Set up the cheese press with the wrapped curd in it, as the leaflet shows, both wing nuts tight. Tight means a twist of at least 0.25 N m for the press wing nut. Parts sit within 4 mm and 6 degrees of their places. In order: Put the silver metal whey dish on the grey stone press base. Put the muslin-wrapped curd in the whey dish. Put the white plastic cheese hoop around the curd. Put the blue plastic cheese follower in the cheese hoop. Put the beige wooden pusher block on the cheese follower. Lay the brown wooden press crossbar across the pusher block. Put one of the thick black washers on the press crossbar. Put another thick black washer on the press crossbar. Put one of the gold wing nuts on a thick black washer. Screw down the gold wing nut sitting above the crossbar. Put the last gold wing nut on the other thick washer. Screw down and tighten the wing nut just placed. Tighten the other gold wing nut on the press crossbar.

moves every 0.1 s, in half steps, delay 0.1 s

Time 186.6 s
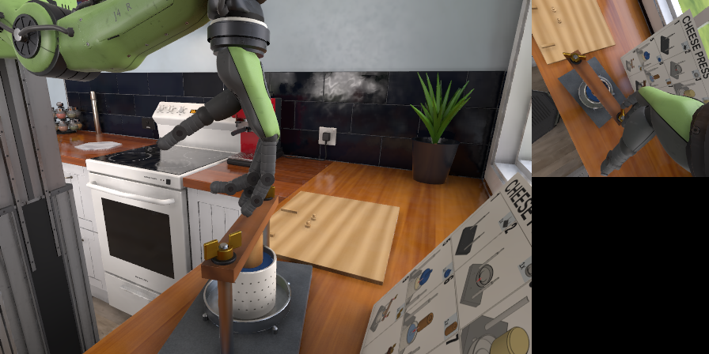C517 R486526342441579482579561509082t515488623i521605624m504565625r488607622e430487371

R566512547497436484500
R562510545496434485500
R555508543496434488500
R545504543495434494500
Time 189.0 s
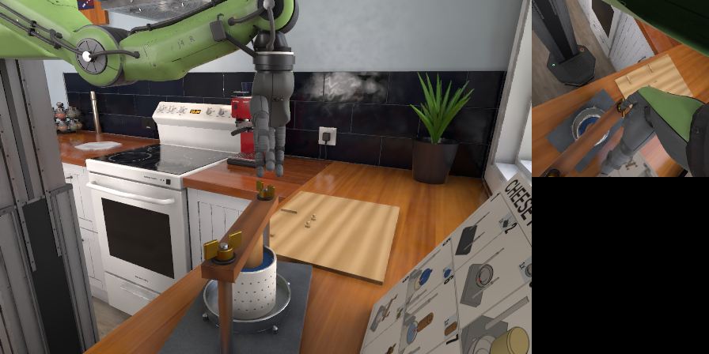C517 R498531373499583445501555583082t515488623i521605624m504565625r488607622e434492392

R491530502500508500500
R490520503500528503500
R485506507500552503500
R483500511500564503500
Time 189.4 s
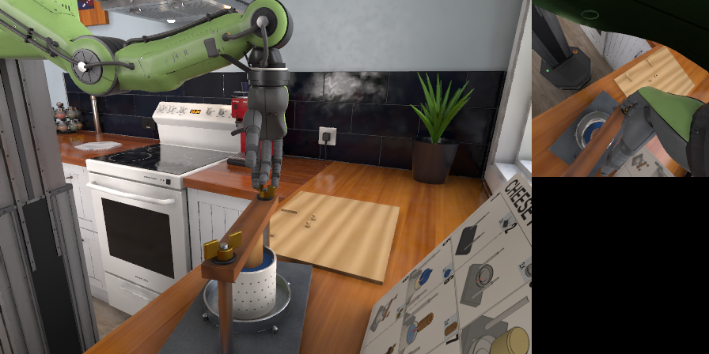C517 R495535373486583446519556581082t515488623i521605624m504565625r488607622e432495392

R484498515501568504500
R485498517501570504500
R488498520500570503500
R491498520501568504500i499503499
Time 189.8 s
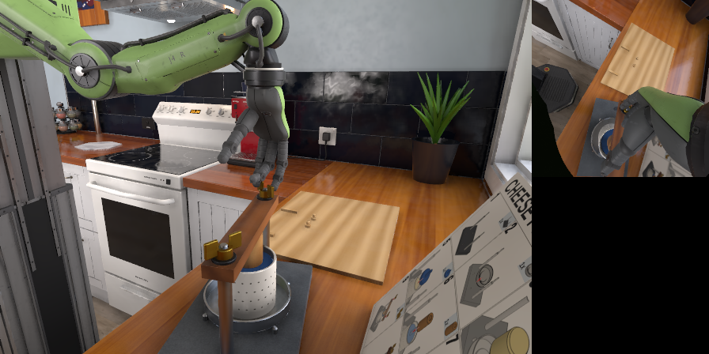C517 R490535377459583461555556562081t515488623i522603625m504565625r488608621e431497392

R494498521501568504500
R498500523501570504500
R499500524501570504500r500498501
R502498522501570504500
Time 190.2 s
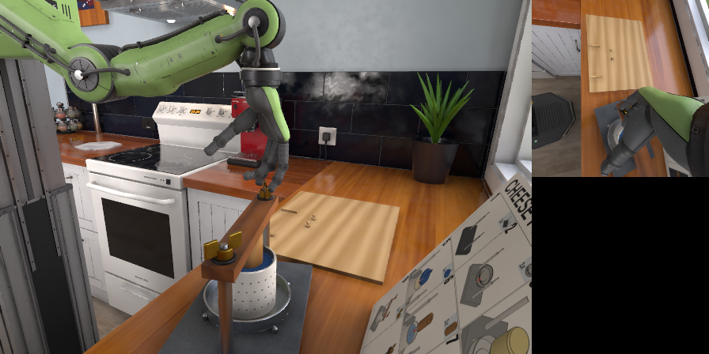C517 R488535383443581487576558527080t515488623i522601625m504565625r487609621e430498393

R505498522501570504500
R509500521501570504500r500497501
R511500520501570504500i500506498
R514500517501570504500i500508498r500497501
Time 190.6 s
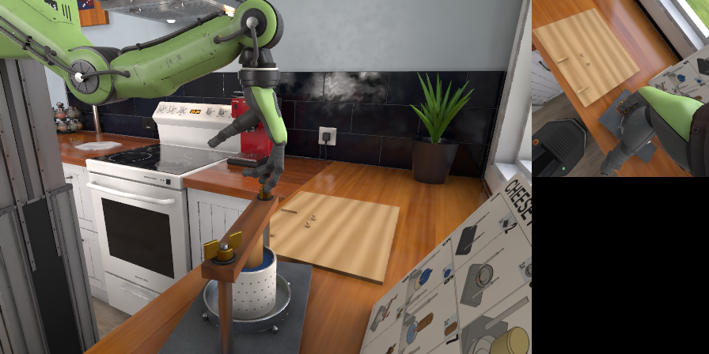C517 R489534389442579519578561486078t515488623i522598626m504565625r487611621e429498393

R515500516501568504500
R517500515501566504500r499495501
R517500512501564504500i501511497
R518500509501556504500
